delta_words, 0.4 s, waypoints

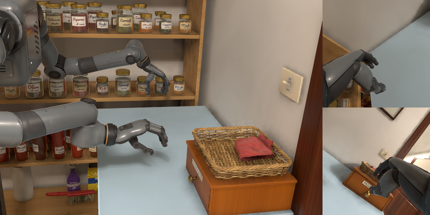R 1 487 941, 68 71 17, 68 -70 19, 33, tips 17 22 124, 26 71 125, 6 71 125, -15 72 121. L -2 504 1508, 0 100 -1, -96 -1 -28, 62, tips 17 -7 123, 27 -86 124, 6 -86 125, -16 -86 121. Base. Camera 630, 1 36 93, 100 -4 0

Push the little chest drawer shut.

R left 9 up 29 near 7 tipnear 1 ccw 3 tipleft 3 open 12t500492500i501508500m500508500r499508500 L right 0 close 1t500500500i500500500m500500500r500500500 B500500500
